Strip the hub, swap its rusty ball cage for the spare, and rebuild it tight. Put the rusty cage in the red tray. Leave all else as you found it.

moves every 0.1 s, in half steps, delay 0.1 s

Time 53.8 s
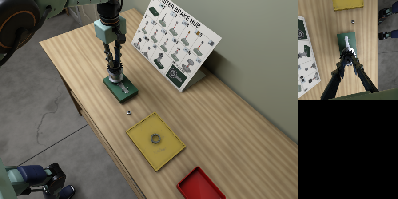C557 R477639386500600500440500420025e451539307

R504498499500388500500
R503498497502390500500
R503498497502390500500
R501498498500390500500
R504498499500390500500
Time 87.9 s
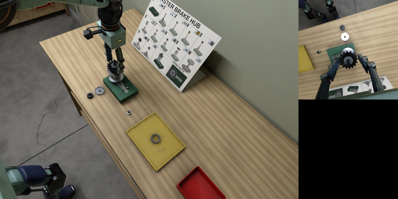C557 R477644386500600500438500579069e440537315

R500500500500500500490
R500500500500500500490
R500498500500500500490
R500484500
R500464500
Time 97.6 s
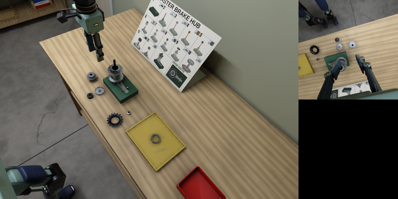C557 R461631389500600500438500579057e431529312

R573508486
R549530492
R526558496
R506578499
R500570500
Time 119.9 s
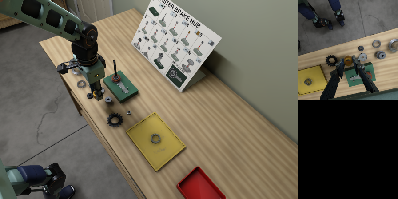C557 R462655353500600500438500579030e432520298

R497584495
R500560498
R500536500
R500516500
R500506500502500500515
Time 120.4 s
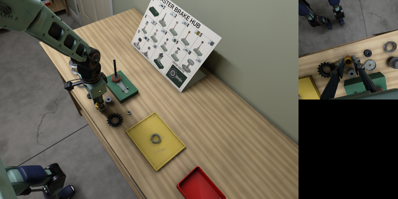C557 R461673352500600500438500579030e439529307

hold
hold
hold
hold
hold
R500476500
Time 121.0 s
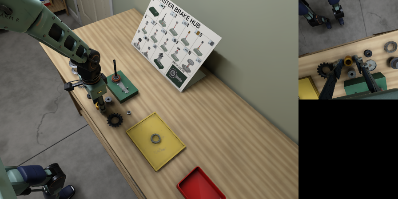C557 R461673352500600501438499579045e439530307

R500450500500500500512
R500424502
R503408505
R508398515
R510402522498500500500
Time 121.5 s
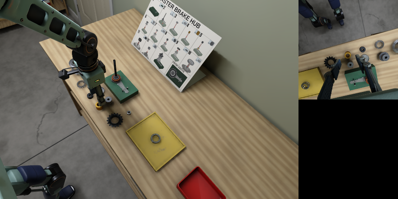C557 R462655353500600501438499579057e434522299

R518406539
R523414552
R531432566
R537452579
R543472590
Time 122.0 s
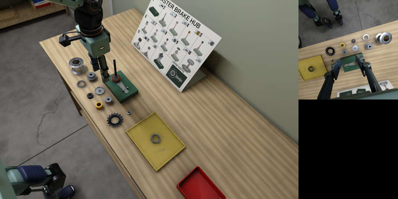C557 R468632366500600500438500579057e430519297

R543490588
R538510577
R528530555
R514556531
R505576511
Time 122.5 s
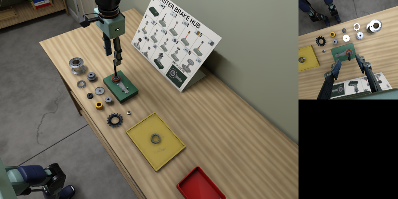C557 R477633386500600499438500579057e438532312

R500588500
R500590500
R500588500e521534517
R500578500
R500556500
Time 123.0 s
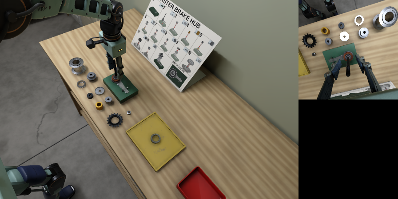C557 R477657386500600500438500579057e443541318

R500534500
R500514500
hold
R500500500
hold
R500500500500500500460
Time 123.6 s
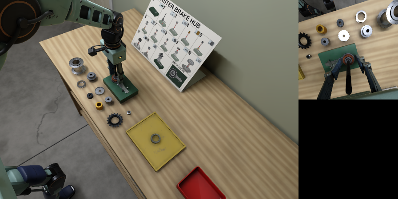C557 R477664386500600500438500579057e444545320

R500500500500500500460
R500500500500500500460
R500500500500500500460
R500500500500500500460
hold
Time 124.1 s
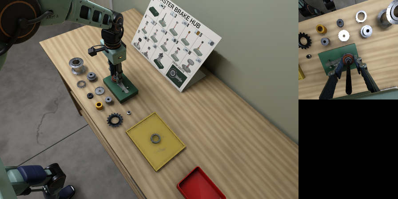C557 R477664386500600500438500579040e444545320

R500498500
R500484500
R500464500
R500438500
R500418500
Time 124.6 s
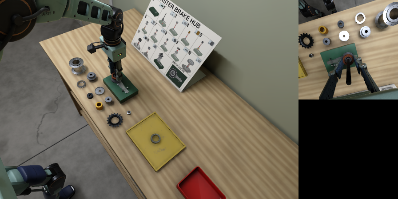C557 R477658386500600500438500579039e444543319

R500408500
R500412498
R500422500
R503436497
R515456478
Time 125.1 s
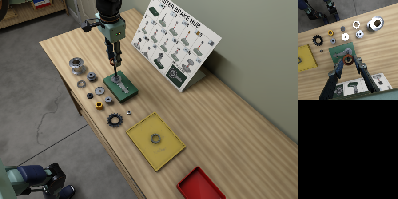C557 R477635386500600500438500579039e439534313

R532472455
R547484434
R558490419
R561496414
R561498414
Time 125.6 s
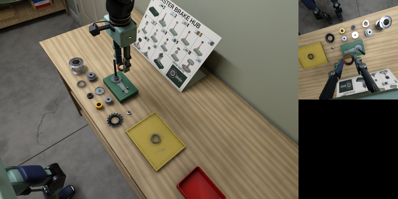C557 R488629370500600500438500579039e441528304

R561498414
R559500417
R561502414
R561502416
R561502414
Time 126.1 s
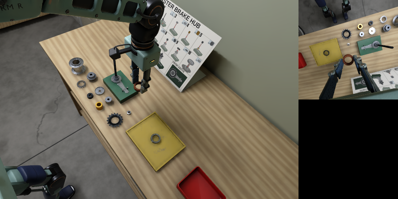C557 R506629347500600500438500579039e445525292

R559504415
R561506414
R561506414e529508462
R561508414e529512462
R563510414500498498500
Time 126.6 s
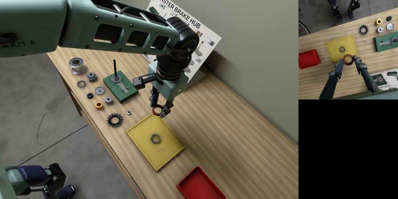C557 R522630324500600500438500579039e452526283

R559512417
R559512417
R561516414
R561520416
R559526417
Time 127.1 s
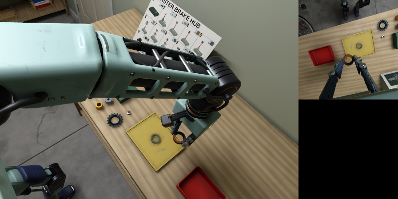C557 R539634300500600500437500578039e461531274

R558528419
R557534422
R557542422
R554554427
R547562434
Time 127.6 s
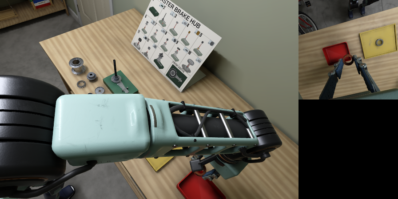C557 R556644278500600500438500578039e472543266

R535568452
R523568467
R512554483
R505534495
R500514500
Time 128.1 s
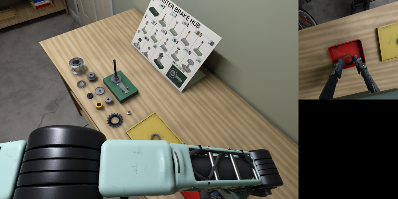C557 R563661268500600500437500578039e481558261

hold
R500500500
hold
hold
hold
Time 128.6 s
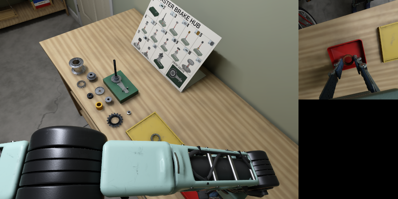C557 R563662268500600500437501578039e481559261

R495508495
R491518490
R493534489502502500500
R496546493
R500542498
R498526500
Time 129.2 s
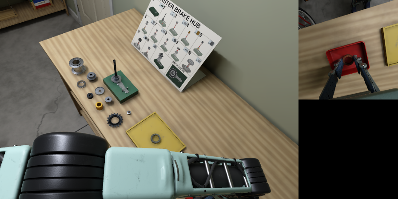C557 R561669267500600500438500579039e482560260

R500512500
R500508498500500500512
hold
hold
hold
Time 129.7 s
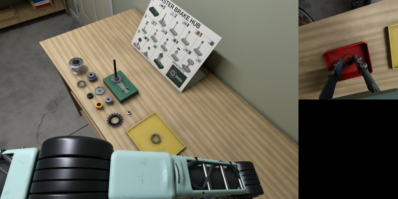C557 R561673266500600500438500579046e483563260

hold
hold
R500484500
R500466500
R500448500
R497444505500500500505
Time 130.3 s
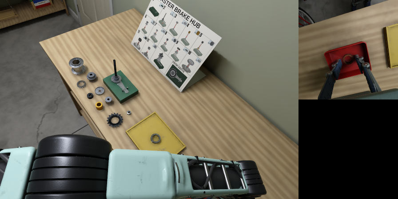C557 R561669266500600500438500579052e482561259

R483452523
R464466546
R449478569
R438488582
R433494587
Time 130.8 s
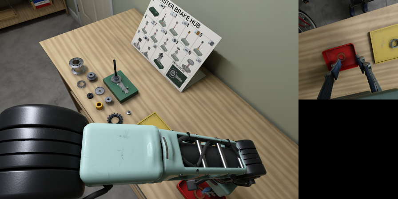C557 R554658275501600501438500579057e476548264

R433498587
R433502587
R433504587
R435508587500500502500
R436516582
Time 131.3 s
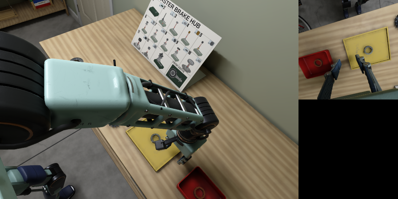C557 R535658299501600500438500579057e466537275

R446530571
R461538551e502510524
R478536528500500502500
R494526508
R500514500
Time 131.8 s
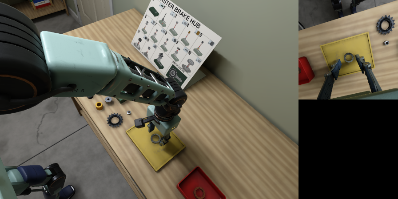C557 R523666315500600500438500579057e464538284

hold
hold
hold
R500512500
R500524500
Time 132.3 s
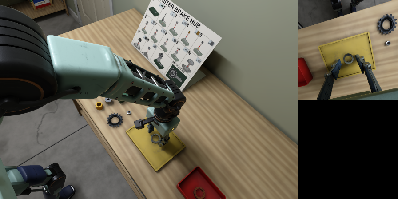C557 R523668316500600500438500579057e465539284

R500522502
R500510502
R500504500
hold
hold
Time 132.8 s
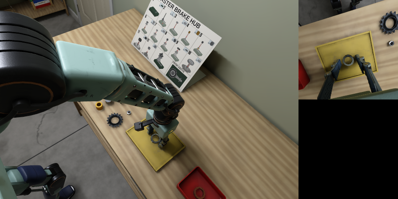C557 R523672316500600500438500579057e467541285

R500498500500500500460
R500498500500500500460
R500500500500500500460
R500500500500500500460
R500500500500500500490
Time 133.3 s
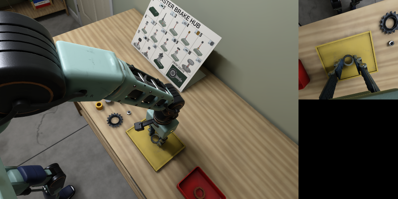C557 R523672316500600500438500579040e467541285

R500500500500500500490
R500498500500500500490
R500490500
R498474500
R495444505500504500500
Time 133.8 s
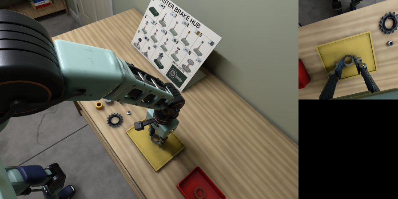C557 R523670316500600500438500579039e466540285

R491418513500510500500
R482412527498512500500
R473416542499512502500
R465426558500512502500
R457438567500512500500
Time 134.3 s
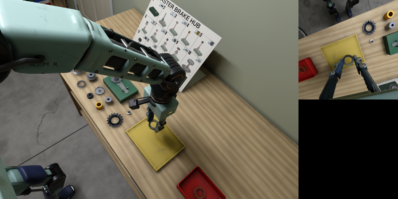C557 R518648323500600500446500584039e456530285

R453448574500512500500
R450456579500512500500
R450468579500512502500
R449472583500512502500
R447478586500512502500
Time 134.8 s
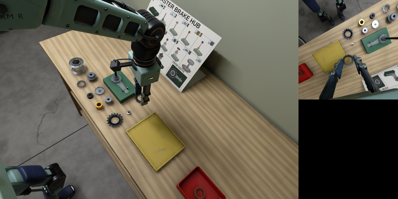C557 R504636344500600500456500590039e446525292

R445482586500510500500
R445488584500510500500
R447488584500512500500
R446490588500512500500
R445494586500512500500
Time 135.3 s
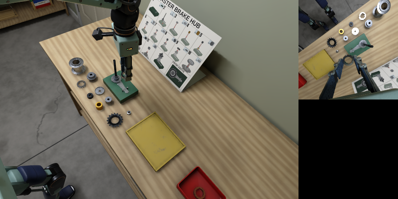C557 R489632367500600500467501594039e439527302

R450496579502512501500
R457498567502510501500
R469498549502506500500
R481500532500504500500
R493500514
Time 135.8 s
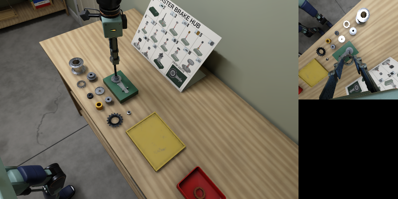C557 R477631385500600500475500597039e435532313

hold
R500500500502500500500
hold
hold
R500520500
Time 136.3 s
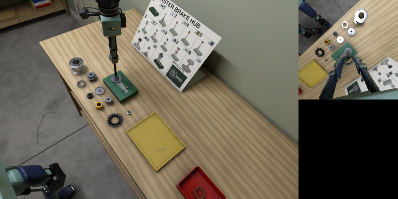C557 R477631386500600501476500597039e435532314

R500544500
R500574500
R500590502
R500598500
R500588500
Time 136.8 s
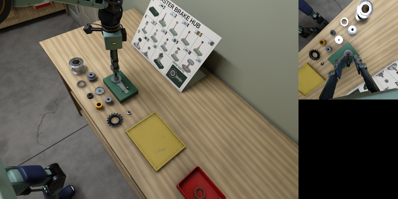C557 R477648386500600500476500597039e437537317

R498566500
R500540500502492500500
R500518500500454500500e521510495
R500506500500412500500e529506484
R502500500502396500500
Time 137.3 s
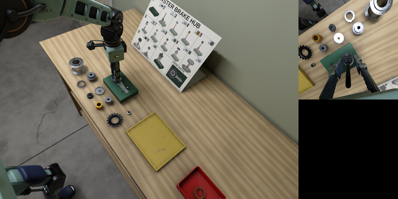C557 R477661386500600500453500588039e441543321

R502500500502400500500
R500502500500438500500
R500504500500480500500
hold
hold
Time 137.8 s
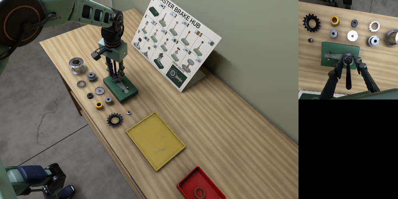C557 R477662386500600501412500547039e447545318

hold
hold
R500508500
R500514500500500500513
R500512500
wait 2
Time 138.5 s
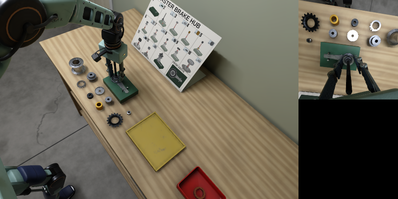C557 R477664386500600501412500547048e447545318

R500498500
R500486500
R500470500
R500446498
R500424500
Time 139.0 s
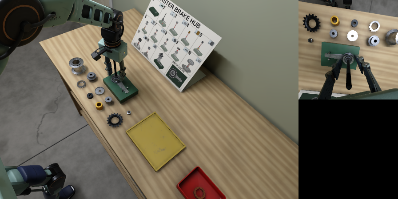C557 R477661386500600501412500547053e446544317

R500412500
R500410500
R500418498498500500500
R497428495498500500494
R490448478498504500500
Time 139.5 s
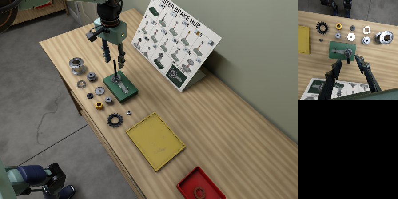C557 R477638386500600501412500547053e442535312

R480466455500512500500
R468486432500518500500
R460502417500518500500
R459522413498518500500
R462538417498520500500
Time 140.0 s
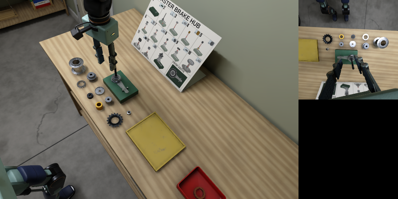C557 R470631372501600501418500557047e435522300

R466558430499520502500
R473572443499520502500
R481588457498520500500
R487592472498520500500
R492586485500516500500
